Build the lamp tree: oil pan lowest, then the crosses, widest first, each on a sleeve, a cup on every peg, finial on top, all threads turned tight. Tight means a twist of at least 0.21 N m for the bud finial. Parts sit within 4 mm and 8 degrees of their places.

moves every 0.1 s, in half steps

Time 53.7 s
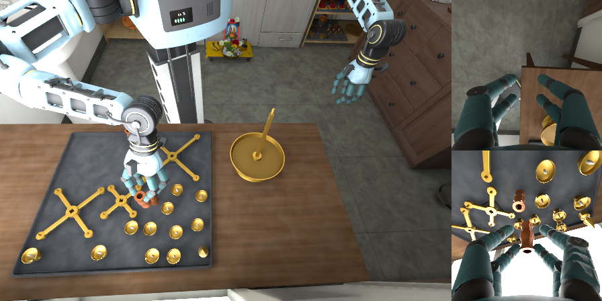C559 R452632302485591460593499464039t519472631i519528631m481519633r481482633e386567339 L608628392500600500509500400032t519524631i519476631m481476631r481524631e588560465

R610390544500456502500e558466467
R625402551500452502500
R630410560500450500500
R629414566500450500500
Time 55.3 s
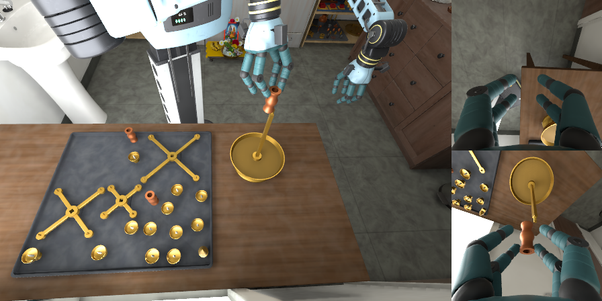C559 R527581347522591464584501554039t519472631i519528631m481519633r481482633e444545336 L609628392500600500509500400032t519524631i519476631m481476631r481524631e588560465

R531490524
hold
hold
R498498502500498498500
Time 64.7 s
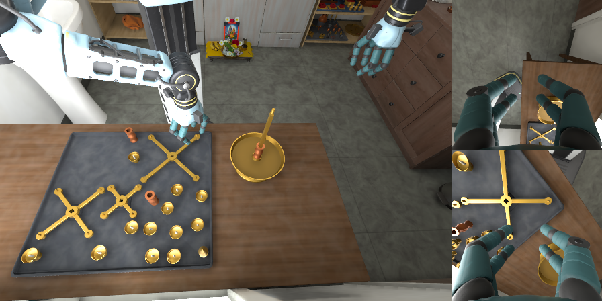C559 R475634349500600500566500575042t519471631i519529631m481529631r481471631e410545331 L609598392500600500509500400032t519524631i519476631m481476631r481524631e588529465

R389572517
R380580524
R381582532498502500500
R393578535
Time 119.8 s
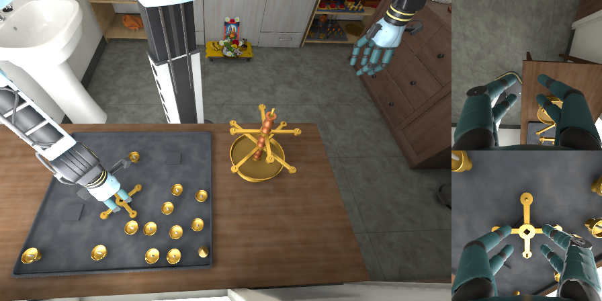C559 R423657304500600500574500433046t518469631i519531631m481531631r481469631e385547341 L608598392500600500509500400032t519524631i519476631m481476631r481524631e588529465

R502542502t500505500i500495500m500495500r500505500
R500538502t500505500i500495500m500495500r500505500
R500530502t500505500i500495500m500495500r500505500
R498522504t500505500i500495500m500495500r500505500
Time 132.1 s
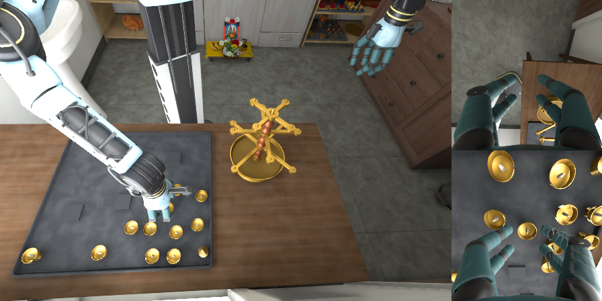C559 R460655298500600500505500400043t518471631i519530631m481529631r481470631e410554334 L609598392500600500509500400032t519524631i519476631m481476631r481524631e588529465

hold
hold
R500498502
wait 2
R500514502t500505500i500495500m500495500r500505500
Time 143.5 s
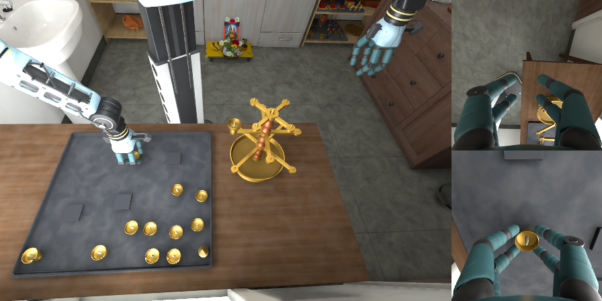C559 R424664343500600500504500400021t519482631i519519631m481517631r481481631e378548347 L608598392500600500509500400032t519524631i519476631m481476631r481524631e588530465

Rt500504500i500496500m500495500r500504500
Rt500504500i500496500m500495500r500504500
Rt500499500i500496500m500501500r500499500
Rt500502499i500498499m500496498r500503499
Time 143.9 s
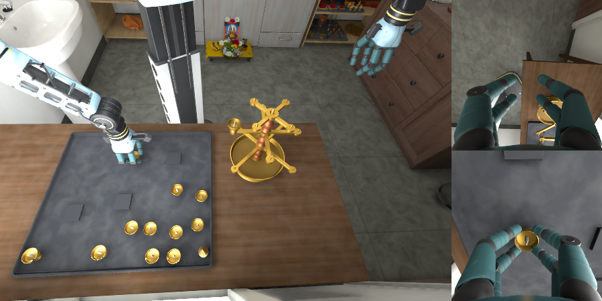C559 R424664343500600500504500400016t519484631i519516631m481514632r481483631e378548347 L608598392500600500509500400032t519524631i519476631m481476631r481524631e588530465

Rt500505498i500493497m500490496r500508497
R500494502t500509497i500489496m500486494r500514495
R500486502t500509497i500489496
R500472500
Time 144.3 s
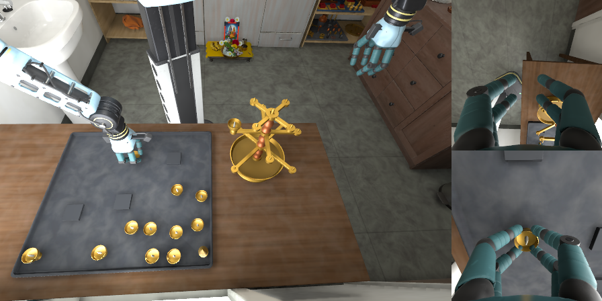C559 R424663343500600500504500400012t519486630i519514630m481512630r481485630e377547347 L608598392500600500509500400032t519524631i519476631m481476631r481524631e588530465

R502462502
R516456504500498500500t499506498
R533456508500496500500
R569454514500488500500
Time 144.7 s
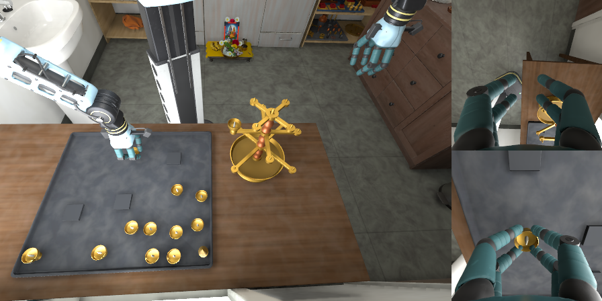C559 R426657344500600500505500400011t519487630i519514630m481512630r481486630e375545348 L608598392500600500509500400032t519524631i519476631m481476631r481524631e588530465

R600452522500476500500
R630448528500460500500e577514447
R647448534500444500500
R654446541500434500500
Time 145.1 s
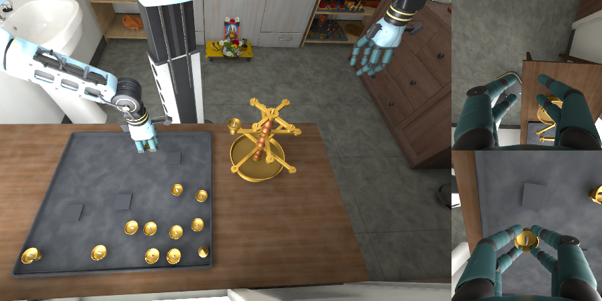C559 R445649347500600500524500403011t519487630i519514630m481512630r481486630e385547342 L608598392500600500509500400032t519524631i519476631m481476631r481524631e588530465

R655444547500428500500
R653438555502428500500e637506450
R650432561500426498500e646496459
R643426568500426498500
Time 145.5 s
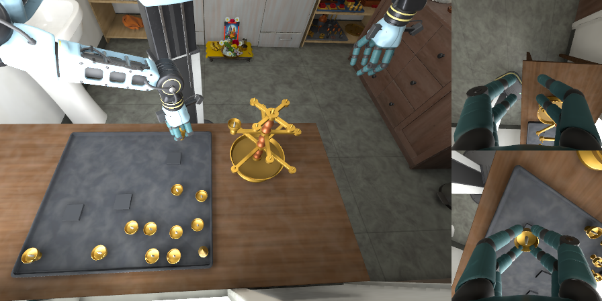C559 R470640355500600500559500420011t519487630i519514630m481512630r481486630e406549333 L609598392500600500509500400032t519524631i519476631m481476631r481524631e588530465

R636420573500426498500
R630414574500426500500
R628408572500426500500
R629406562500428500500e637464517
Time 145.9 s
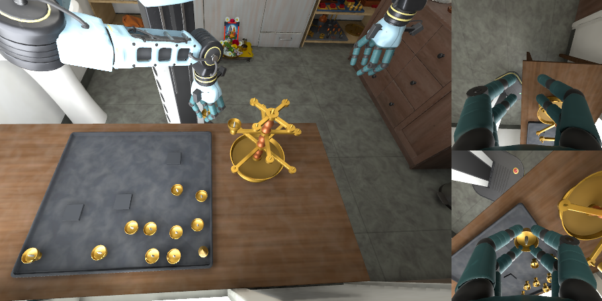C559 R489628365500600499584500446011t519487630i519514630m481512630r481486630e429546331 L609598392500600500509500400032t519524631i519476631m481476631r481524631e588530465

R633408550502428500500e630460526
R637414533502430498500e623460535
R639420515502434498500
R631430498500448498500
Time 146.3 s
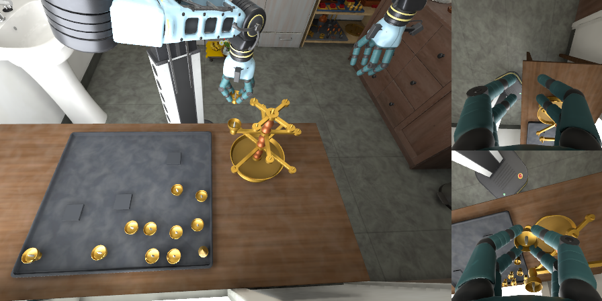C559 R514613372499600500599501487011t519487630i519514630m481512630r481486630e449540336 L609598392500600500509500400032t519524631i519476631m481476631r481524631e588530465

R619444486500462498500
R591462477500478498500
R564480471
R535492476
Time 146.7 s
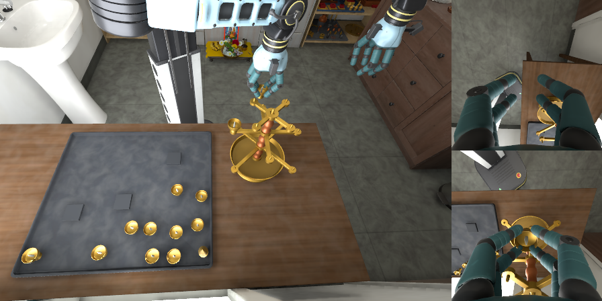C559 R531605370499600500600501504011t519487630i519514630m481512630r481486630e460537342 L609598392500600500509500400032t519524631i519476631m481476631r481524631e588530465

hold
Rt499507497i501489496m501489496
hold
hold
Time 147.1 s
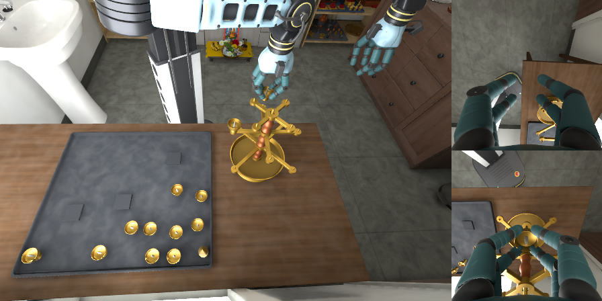C559 R533605368500600500600500505011t519487630i519514630m481512630r481486630e461538343 L609598392500600500509500400032t519524631i519476631m481476631r481524631e588530465

hold
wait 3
R494498499
hold
R496498500500498500500
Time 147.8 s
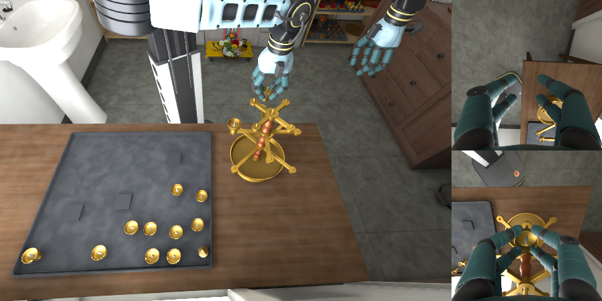C559 R533605368500600500600500504011t519487630i519514630m481512630r481486630e461538343 L609598392500600500509500400032t519524631i519476631m481476631r481524631e588530465

hold
hold
hold
R496514502498500498500
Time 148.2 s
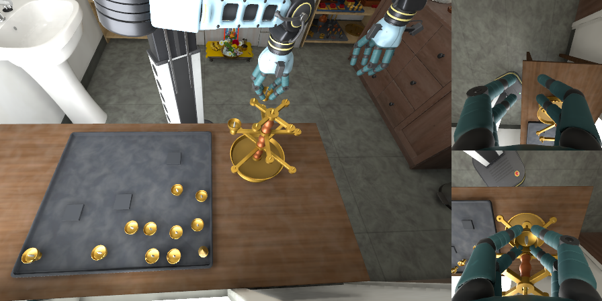C559 R533605368500600500600500505011t519487630i519514630m481512630r481486630e461538343 L609598392500600500509500400032t519524631i519476631m481476631r481524631e588530465

R498528502
R496536502
R496534502
R498528500
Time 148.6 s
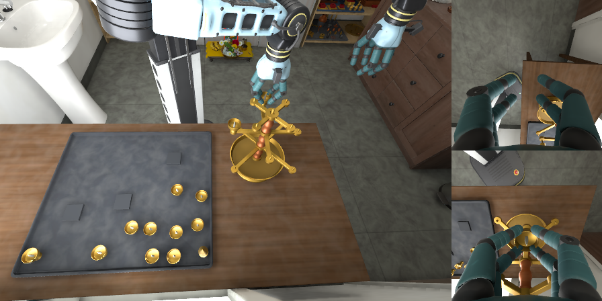C559 R533611368500600499600500505011t519487630i519514630m481512630r481486630e461540343 L609598392500600500509500400032t519524631i519476631m481476631r481524631e588530465

R498522500
R498516502
R496510502
R496506502500502498500
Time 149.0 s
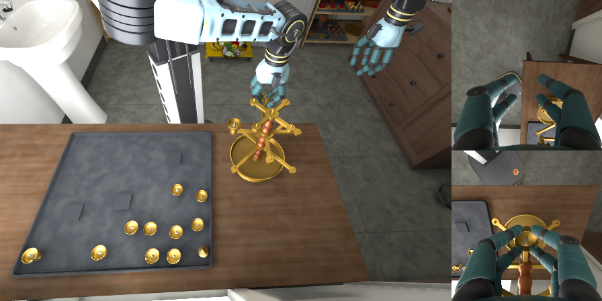C559 R533613368500600499600500505011t519487630i519514630m481512630r481486630e462542344 L609598392500600500509500400032t519524631i519476631m481476631r481524631e588530465

hold
Rt499506498i501489496m501489496r501512495
R498500502500500500500
hold
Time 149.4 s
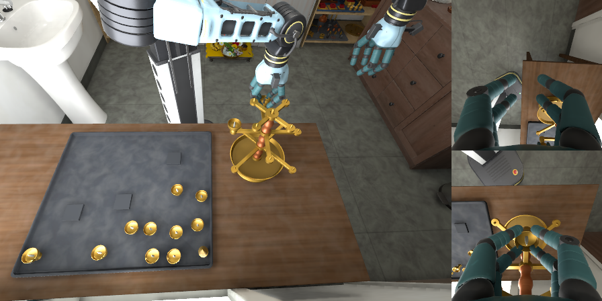C559 R533614368501600500600499504011t519487630i519514630m481512631r481486630e461542343 L609598392500600500509500400032t519524631i519476631m481476631r481524631e588530465

hold
Rt500505498i501492497m501491497r501509497
R496496500t500502499i500497499m500497499r500503499
R496494500t500499500i500501500m500501500r500499500
R496492502t500497500i500503500m500503500r500497500
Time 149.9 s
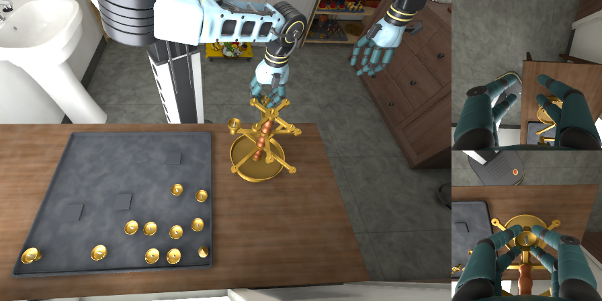C559 R533613368501600500600499505014t519485630i519515630m481514631r481485631e461542344 L609598392500600500509500400032t519524631i519476631m481476631r481524631e588530465

R498488502t500495500i500505500m500505500r500495500
R498484502t499485500i500515500m500517499r500485500
R498474500t499485500m500517499r500487500
R494466501t500491500i500509500m500511500r500491500e502480498
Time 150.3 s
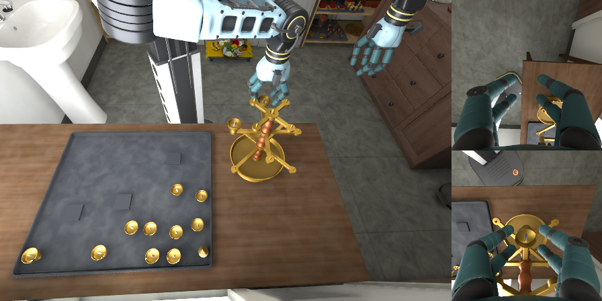C559 R533611368501600499600499505041t518471631i519528631m481528631r481472631e461541343 L609598392500600500509500400032t519524631i519476631m481476631r481524631e588530465

R485460510m500503500e495476493
R470460518e484472486
R443454519e463474473
R416450514500498500500e442472463
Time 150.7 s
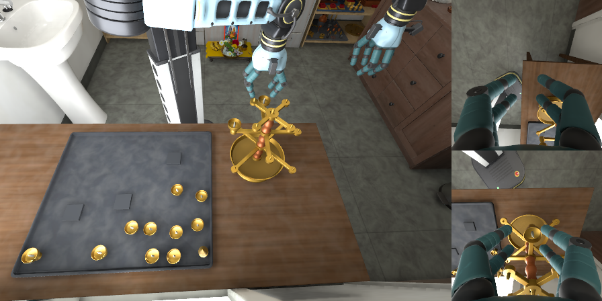C559 R528604370501600499600499505043t519470631i519530630m481530631r481470631e459537341 L609598392500600500509500400032t519524631i519476631m481476631r481524631e588530465

R388450496e415470451
R368458478500496502500
R361474453502496502500
R364496429502494504500
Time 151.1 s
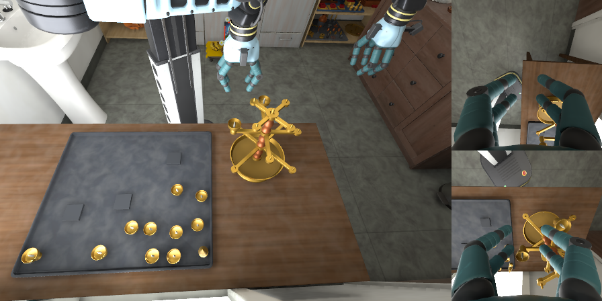C559 R511598367502600499600498506044t519470631i519530630m481529631r481470631e442532333 L609598392500600500509500400032t519524631i519476631m481476631r481524631e588530465

R376520408
R388544394502494504500e367512486
R407568384e390520497
R424586380500494502500e413526502
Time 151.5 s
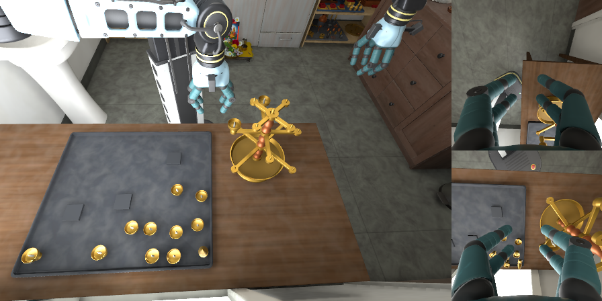C559 R492605349501600500600499509044t519470631i519530630m481529631r481470631e421534329 L609598392500600500509500400032t519524631i519476631m481476631r481524631e588529465

R442604382500494502500e441536505 Le501500494
R455616386500494502500e473540505
R471622390498494502500
R482626397
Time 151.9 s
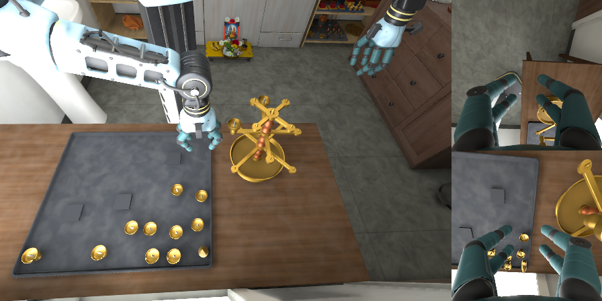C559 R486623331500600501599500513044t519470631i519530630m481529631r481470631e414540330 L609598392500600500509500400032t519524631i519476631m481476631r481524631e588529465

R491618408498496500500
R495606423
R499584441
R501564460496498500500
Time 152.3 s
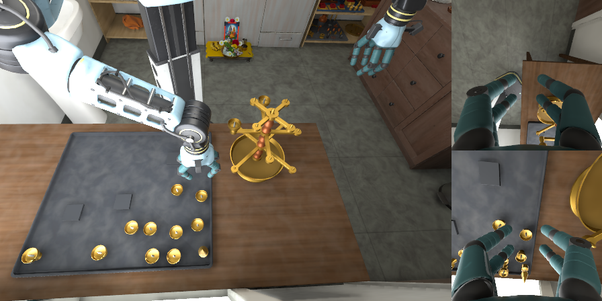C559 R485640318499600502599500514044t519470631i519530630m481529631r481470631e418548331 L609598392500600500509500400032t519524631i519476631m481476631r481524631e588529465

R501538476
R499520490
hold
hold
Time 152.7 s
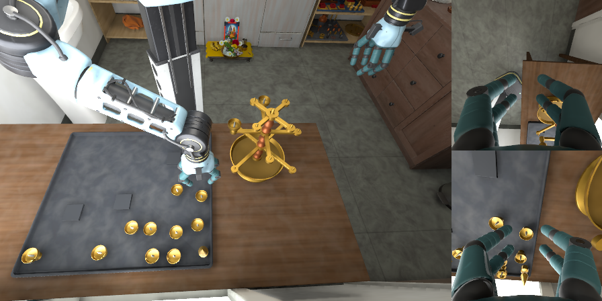C559 R486643316499600500599501515044t519470631i519530630m481529631r481470631e421551332 L609598392500600500509500400032t519524631i519476631m481476631r481524631e588529465

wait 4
R500498502
hold
hold
hold
B501499501
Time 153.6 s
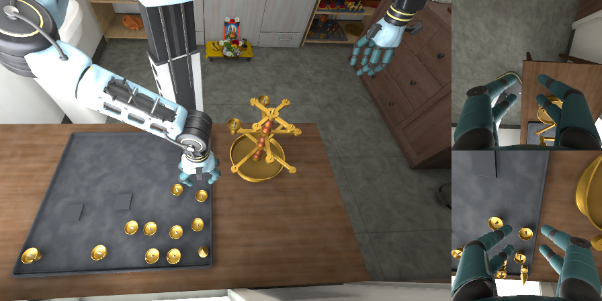C559 R486643316500600500599500515044t519470631i519530630m481529631r481470631e421551332 L609598392500600500509500400032t519524631i519476631m481476631r481524631e588529465

R498500502 B505492509
B513479523
R496502498 B521467536
B526461543
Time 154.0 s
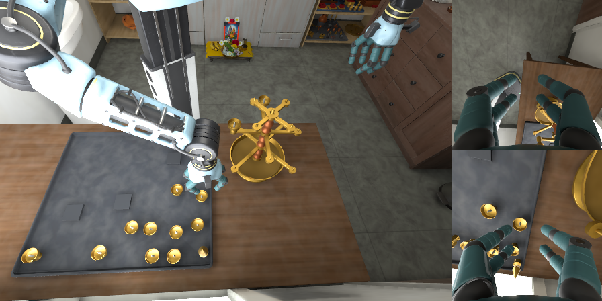C559 R491643311499600499598501521044t519470631i519530630m481529631r481470631e424551321 L608598394500600499515499401032t519524631i519476631m481476631r481524631e583529464

B526461542
B521467535
B513479523
hold
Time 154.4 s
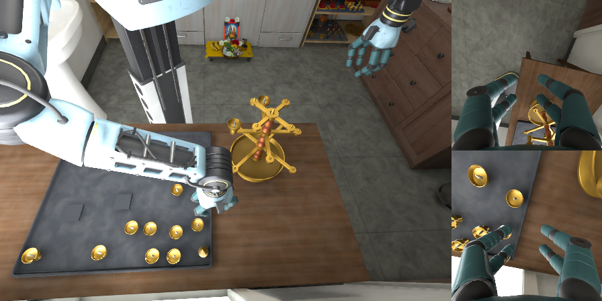C559 R498644296500600501595500531044t519470631i519530630m481529631r481470631e431551302 L605598391500600501526500403032t519524631i519476631m481476631r481524631e574529462

hold
hold
hold
hold
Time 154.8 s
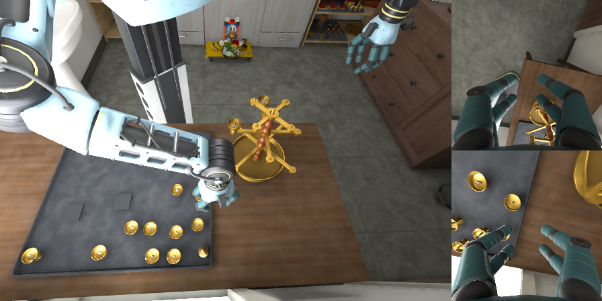C559 R498643299499600500595501531044t519470631i519530630m481529631r481470631e431551302 L606598394500600500526500403032t519524631i519476631m481476631r481524631e574529462

hold
hold
hold
hold
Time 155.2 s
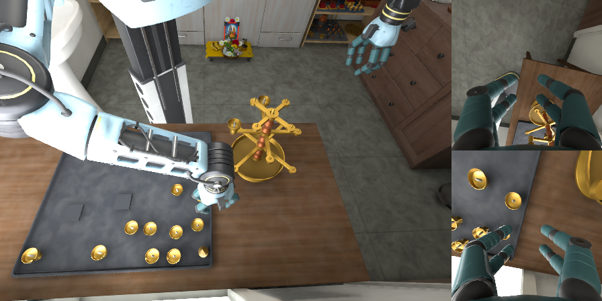C559 R498643298500600500595500531044t519470631i519530630m481529631r481470631e431551302 L606598393500600500525500403032t519524631i519476631m481476631r481524631e574529462

hold
hold
hold
R493496495
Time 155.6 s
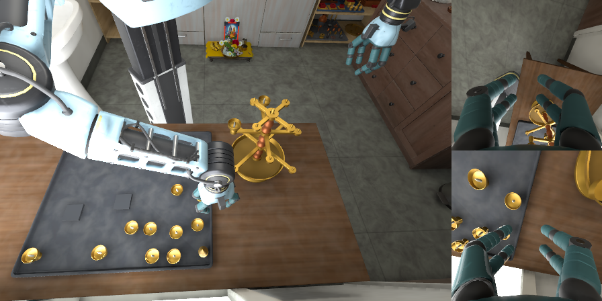C559 R498643298500600500595500531044t519470631i519530630m481529631r481470631e431551302 L606598393500600500525500403032t519524631i519476631m481476631r481524631e574529462

R487494492
R476508483
R461526471
R445544455
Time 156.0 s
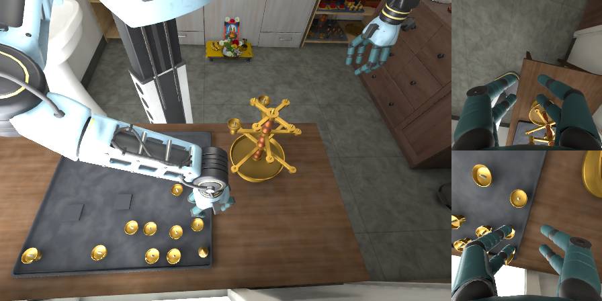C559 R494645295500600500595500531044t519470631i519530630m481529631r481470631e429551302 L606598393500600500525500403032t519524631i519476631m481476631r481524631e574529462

R434552446
R442554449
R454548462
R472532479
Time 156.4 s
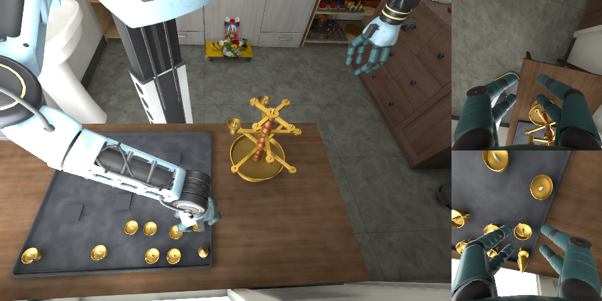C559 R486653288500600500595500531044t519470631i519530630m481529631r481470631e425554302 L606598393500600500525500403032t519524631i519476631m481476631r481524631e574529462

hold
R494506497
hold
hold
hold
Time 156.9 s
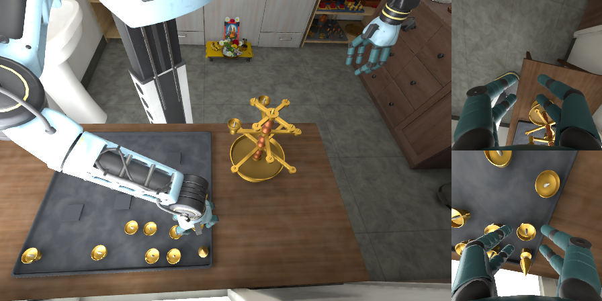C559 R485655286500600500595500531044t519470631i519530630m481529631r481470631e425555303 L606598393500600500525500403032t519524631i519476631m481476631r481524631e574529462

R498516502t500504500i500496500m500496500r500504500
R498530502
R498538502t500504500m500496500r500504500
R498536502t500504500i500496500m500496500r500504500
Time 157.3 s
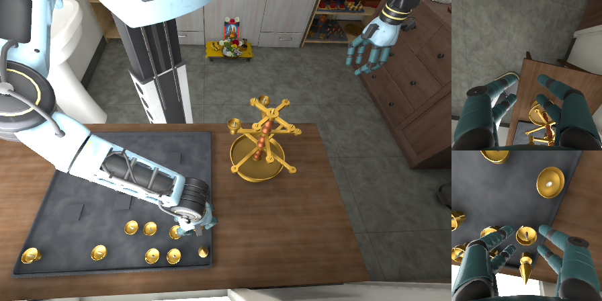C559 R485660286499600500595500531036t519474631i519526631m481526631r481474631e426558304 L606598393500600500525500403032t519524631i519476631m481476631r481524631e574529462

R498530502498502498500t500504500i500496500m500496500r500504500
R498522502t500504500m500496500r500504500
Rt500504500i500496500m500496500r500504500
R498506500500500500500t500504500m500496500r500504500
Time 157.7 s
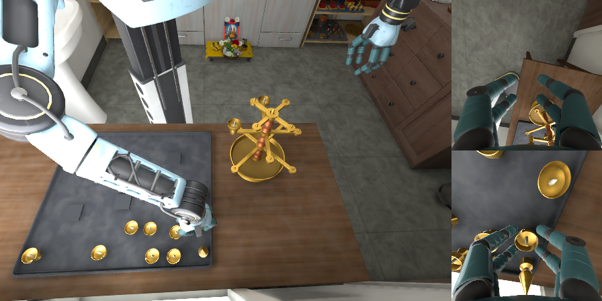C559 R485663286500600500595500530026t519479631i519522630m481521631r481479631e427560305 L606598393500600500525500403032t519524631i519476631m481476631r481524631e574529462

Rt500504500i500496500m500496500r500504500
Rt500504500m500496500r500504500
Rt500504501i500497501m500496501r500504501
Rt500504501i500497501m500496501r500504501
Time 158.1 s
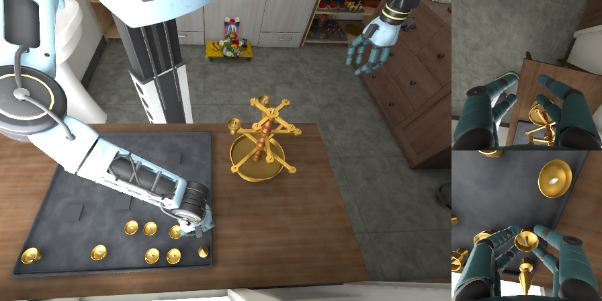C559 R485664286500600500595500531018t519484631i519518631m481517631r481483631e428560305 L606598393500600500525500403032t519524631i519476631m481476631r481524631e574529462

Rt500504500i500496500m500495500r500505500
Rt499500500i500495500m500500499r500506500
R498498502i500495500r500501500
R498492502t500503499i500498499m500496499r500503499
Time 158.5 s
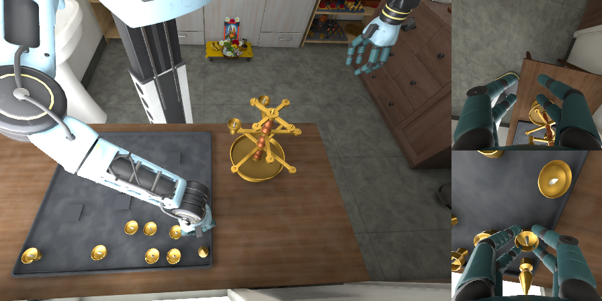C559 R485664286500600500595500531014t518485632i519515632m481517631r481485632e428560305 L606598393500600500525500403032t519524631i519476631m481476631r481524631e574529462

R498486502t500507498i500495498m500489497r500508497e498488496
R498474502t500510496i500490495m500485495r500513494e495480491
R500460502t500507497i500491496m500488496r500511495
R505446511m500489496r500510496
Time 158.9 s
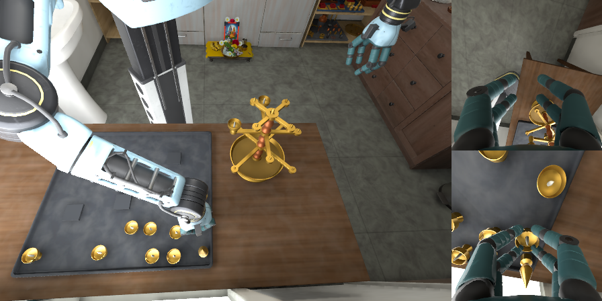C559 R485659286500600500595500531011t519488630i519514631m481514631r481487631e427558304 L606598393500600500525500403032t519524631i519476631m481476631r481524631e574529462

R515432522500496500500
R531418542500484500500i500490496m500488495r500511496
R545406560500470500500t499507498i500488496m500486495r500512495
R557396577500460500500t499508497i500487495m500485494r500513494e517456490
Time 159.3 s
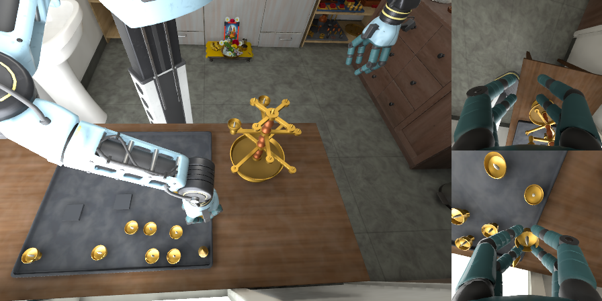C559 R490646293500600499592500539010t519488631i519514630m481514631r481487631e425552302 L606598393500600500525500403032t519524631i519476631m481476631r481524631e574530462

R566392591500452500500e533452492
R570396601502448500500i500488495
R572406607502448502500
R570422603502452502500
